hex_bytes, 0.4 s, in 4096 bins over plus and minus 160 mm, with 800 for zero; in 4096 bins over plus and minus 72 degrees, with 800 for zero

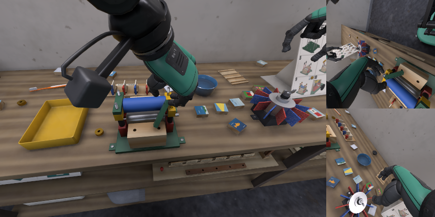R 400 151 387, 0 100 0, -53 0 85, 57, tips 15 11 125, 24 82 126, 6 83 126, -10 40 66, -21 40 59. L 8 198 235, -21 83 51, -94 -32 13, 25, tips 15 -27 125, 24 -67 126, 6 -67 125, -10 -40 66, -21 -39 60. Base. Head -7 36. Camera 394, 1 71 70, 100 -2 0

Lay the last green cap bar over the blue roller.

80080080080080080067C800800800800800800800800800800800800800800800A177309607B6734865BDC800800800800800800800800800800800800800800800800800800800800
